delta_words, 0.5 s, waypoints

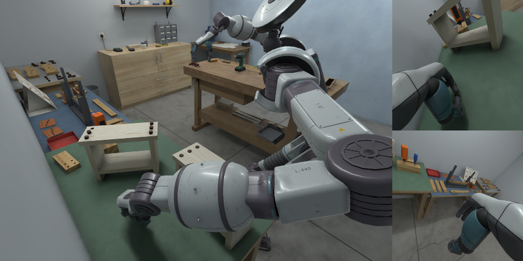R 41 309 1401, 0 100 0, -100 1 7, 70, tips 21 13 153, 30 103 155, 6 103 155. L -202 626 423, 0 100 0, 85 0 -53, 1, tips 24 -41 133, 28 -71 136, 9 -54 82. Base. Camera 646, 0 53 85, 100 0 0

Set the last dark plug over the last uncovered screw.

R right 1 tipaway 0 open 1t500500500i500500500m500501500 L left 30 up 71 away 38 ccw 7 close 1t501497499i500503499m500499498 B500500500
